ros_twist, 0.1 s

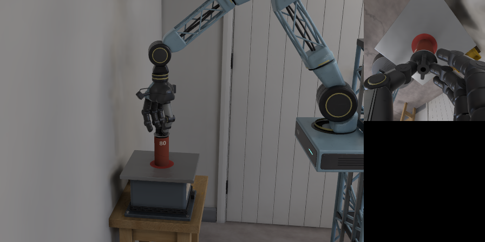R 701 -2 325, -2 1 -100, 58 -82 -2, 20, tips 0 -25 176, 30 30 178, 0 19 177, -30 30 178. Camera 627 1778 952, 0 -95 -32, -100 0 1

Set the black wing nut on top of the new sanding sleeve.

twist: {linear: {x: 0.004, y: 0.000, z: -0.001}, angular: {x: 0.00, y: 0.00, z: 0.00}}
gripper: {position: 0.019}
thumb: {thumb_x: 0.000, thumb_y: -0.043, thumb_z: 0.004}
index: {index_x: 0.000, index_y: 0.000, index_z: 0.000}
middle: {middle_x: 0.000, middle_y: 0.053, middle_z: 0.017}
ring: {ring_x: 0.000, ring_y: 0.000, ring_z: 0.000}
